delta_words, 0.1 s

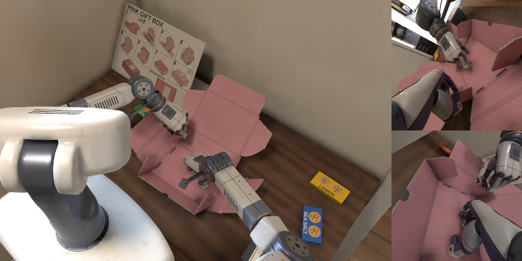R -15 1107 662, 1 100 1, -52 0 85, 30, tips 13 16 107, 16 78 107, 6 44 74, -10 40 66, -21 39 59. L -72 1039 798, 17 96 22, -79 0 61, 0, tips 17 -38 106, 19 -52 108, 7 -44 63, -10 -41 56, -22 -41 51. Base. Camera 1866, -1 79 61, 100 1 0

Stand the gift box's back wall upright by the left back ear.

R left 1 down 20 near 3 tipleft 1 open 1t505500504i499501501m500499500r500500500l500500500 L left 16 down 13 near 21 tipaway 1 open 1t502492496i502509494m500499500r499498499l500499500 B500500500
